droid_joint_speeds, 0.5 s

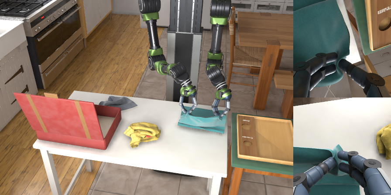R joints -31 16 98 22 -73 116, 586 88 172, 43 -1 -90, -5 -100 -1, 1, tips 0 -18 144, 12 0 145, -12 0 144. L joints 0 2 114 -36 -73 -113, 585 282 171, 43 0 -90, 44 88 21, 1, tips 0 1 143, 12 -16 146, -12 -17 145. Torso joints 652. Base. Camera 2027 173 1232, -81 -18 -56, -20 98 -1

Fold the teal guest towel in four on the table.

[0.01, 0.02, -0.03, 0.01, 0.00, -0.01, 1.00, 0.000, 0.000, 0.000, 0.000, 0.000, 0.000, 0.000, 0.000, 0.000, 0.00, 0.02, -0.02, 0.00, 0.00, 0.00, 1.00, 0.000, 0.000, 0.000, 0.000, 0.000, 0.000, 0.000, 0.000, 0.000, 0.000, 0.000, 0.000, 0.000]
